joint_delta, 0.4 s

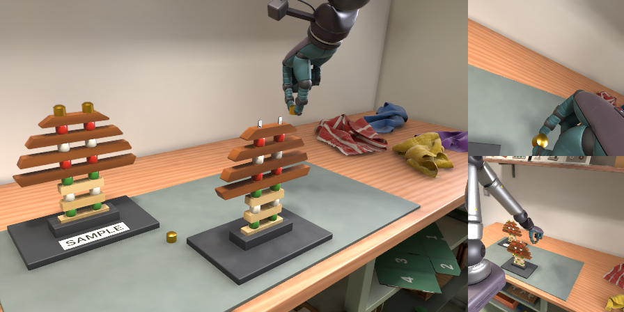R joints -32 28 -36 122 -3 1 30, 510 -24 241, 0 0 -100, 92 -39 0, 6, tips 15 32 124, 16 60 125, 7 45 63, -10 43 56, -22 42 51. Torso joints 852. Base. Camera 29 537 394, 71 -62 -33, -64 -77 4

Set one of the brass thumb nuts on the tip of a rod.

R254442361556498537528494t500510497i501490497m500500500r500500500l500500500 B500500500
